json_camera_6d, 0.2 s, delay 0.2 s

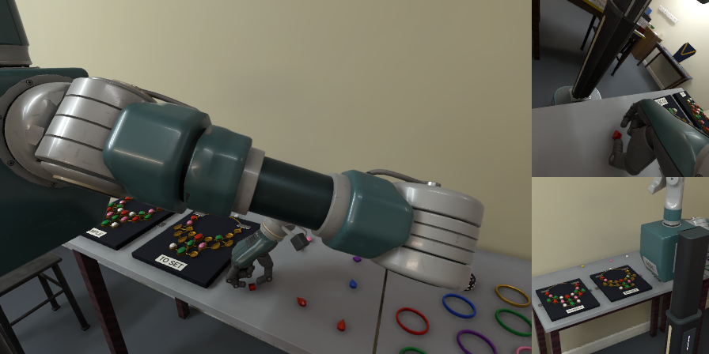R -34 255 637, 3 92 39, -97 11 -20, 12, tips 17 28 106, 17 66 108, 7 44 74, -10 41 65, -21 39 59. Base. Camera 491, -3 -92 -39
{"arm": {"position": [-0.034, 0.255, 0.637], "rotation": [0.226, 0.375, -0.899, -0.974, 0.111, -0.198], "gripper": 0.012, "thumb": [0.017, 0.028, 0.106], "index": [0.017, 0.066, 0.108], "middle": [0.007, 0.044, 0.074], "ring": [-0.010, 0.041, 0.065], "little": [-0.021, 0.039, 0.059]}, "base": [0.000, 0.000, 0.000]}

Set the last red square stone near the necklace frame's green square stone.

{"arm": {"position": [-0.034, 0.261, 0.640], "rotation": [0.208, 0.378, -0.902, -0.978, 0.104, -0.182], "gripper": 0.005, "thumb": [0.017, 0.032, 0.106], "index": [0.018, 0.058, 0.108], "middle": [0.007, 0.043, 0.073], "ring": [-0.010, 0.041, 0.066], "little": [-0.021, 0.039, 0.059]}, "base": [0.000, 0.000, 0.000]}
